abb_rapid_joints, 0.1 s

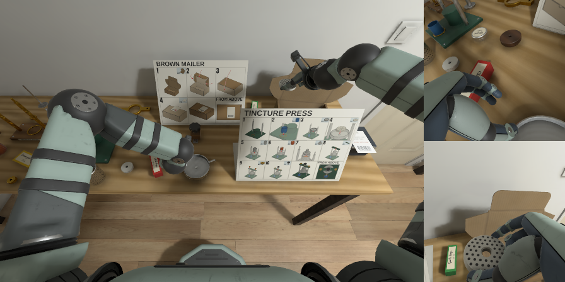R joints 122 46 61 91 51 17 10, 655 -271 305, 42 43 -80, 71 -71 -1, 36, tips 13 5 104, 13 71 105, 5 38 53, -8 36 47. L joints 104 11 47 111 70 26 95, 482 138 64, 36 -32 -88, -28 -93 22, 39, tips 13 -14 104, 20 -66 106, 5 -65 105, -8 -34 56. Torso joints 817. Base. Head 0 54. Camera 129 -3 690, 58 0 -81, 0 -100 0
T_ROB_R: MoveAbsJ [122.0,46.3,61.1,91.2,51.4,16.6,9.8], vmax, fine, tool0;
T_ROB_R: g_MoveTo 36.4;
T_ROB_R: Set_thumb [12.9,5.5,104.3];
T_ROB_R: Set_index [12.9,71.2,105.2];
T_ROB_R: Set_middle [5.3,37.8,52.6];
T_ROB_R: Set_ring [-8.4,35.8,46.8];
T_ROB_L: MoveAbsJ [104.1,10.8,47.3,111.1,70.5,25.6,94.6], vmax, fine, tool0;
T_ROB_L: g_MoveTo 39.4;
T_ROB_L: Set_thumb [12.9,-13.5,104.4];
T_ROB_L: Set_index [19.9,-65.7,105.5];
T_ROB_L: Set_middle [5.5,-65.3,105.4];
T_ROB_L: Set_ring [-8.4,-33.7,55.7];
Set_torso [816.8];
Set_base [0.0,0.0,0.0];
Set_head [0.0,54.0];

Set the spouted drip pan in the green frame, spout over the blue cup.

T_ROB_R: g_MoveTo 20.9;
T_ROB_R: Set_thumb [13.7,17.1,103.7];
T_ROB_R: Set_index [13.6,60.0,104.4];
T_ROB_R: Set_middle [5.3,37.8,52.5];
T_ROB_R: Set_ring [-8.4,35.8,46.7];
T_ROB_L: MoveAbsJ [103.4,9.2,48.1,109.8,70.7,24.5,95.0], vmax, fine, tool0;
T_ROB_L: g_MoveTo 39.5;
T_ROB_L: Set_thumb [13.0,-13.3,104.4];
T_ROB_L: Set_index [19.9,-65.7,105.6];
T_ROB_L: Set_middle [5.5,-65.4,105.4];
T_ROB_L: Set_ring [-8.4,-33.6,56.2];
Set_head [0.1,53.8];
